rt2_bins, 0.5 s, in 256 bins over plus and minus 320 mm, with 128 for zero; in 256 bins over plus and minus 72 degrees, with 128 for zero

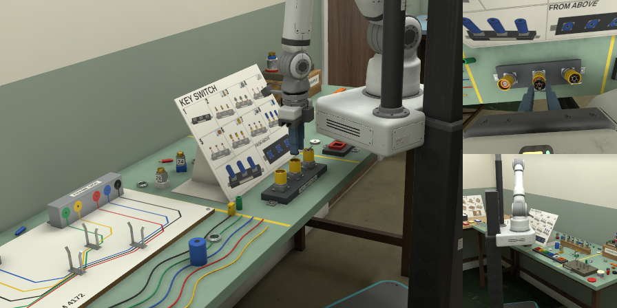R 100 309 110, 0 -1 -100, 43 -90 1, 23. Base. Camera -1121 1277 683, 79 -50 -35, -55 -83 -6

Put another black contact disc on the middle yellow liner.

0 127 128 121 128 128 128 213 128 128 128
